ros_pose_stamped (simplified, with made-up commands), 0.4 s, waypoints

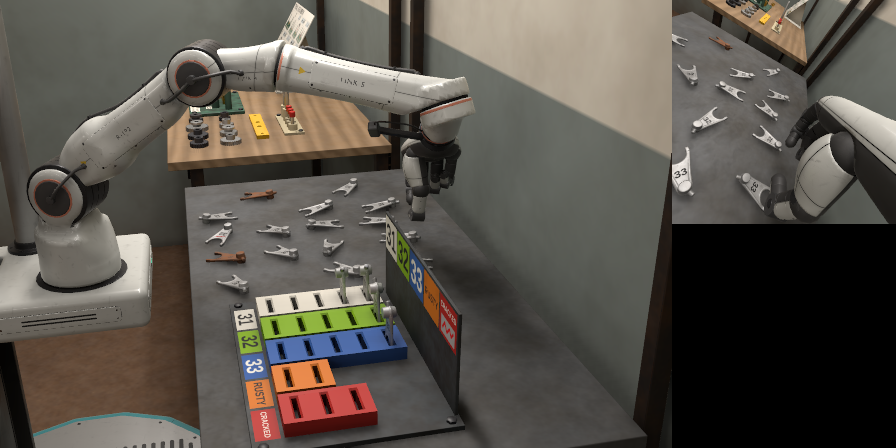R 699 -102 102, -5 6 -100, 21 98 5, 30, tips 23 31 156, 23 102 157, 9 62 105, -14 57 94, -30 55 84. Base. Camera 290 -1461 665, 17 91 -38, 98 -20 -2
pose: {position: {x: 0.6994, y: -0.1016, z: 0.1023}, orientation: {x: -0.104, y: -0.994, z: -0.027, w: 0.029}}
gripper: {position: 0.0297}
thumb: {thumb_x: 0.0234, thumb_y: 0.0309, thumb_z: 0.1556}
index: {index_x: 0.0231, index_y: 0.1021, index_z: 0.1572}
middle: {middle_x: 0.0088, middle_y: 0.0616, middle_z: 0.1054}
ring: {ring_x: -0.0141, ring_y: 0.0573, ring_z: 0.0938}
little: {little_x: -0.0299, little_y: 0.0553, little_z: 0.0844}
base: {forward: 0.0000, left: 0.0000, turn_left: 0.000}

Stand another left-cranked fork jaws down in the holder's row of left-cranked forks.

pose: {position: {x: 0.7304, y: -0.0117, z: 0.0307}, orientation: {x: -0.175, y: -0.970, z: -0.039, w: 0.167}}
gripper: {position: 0.0296}
thumb: {thumb_x: 0.0234, thumb_y: 0.0310, thumb_z: 0.1556}
index: {index_x: 0.0231, index_y: 0.1022, index_z: 0.1569}
middle: {middle_x: 0.0088, middle_y: 0.0616, middle_z: 0.1055}
ring: {ring_x: -0.0142, ring_y: 0.0573, ring_z: 0.0934}
little: {little_x: -0.0295, little_y: 0.0553, little_z: 0.0844}
base: {forward: 0.0000, left: -0.0001, turn_left: 0.000}
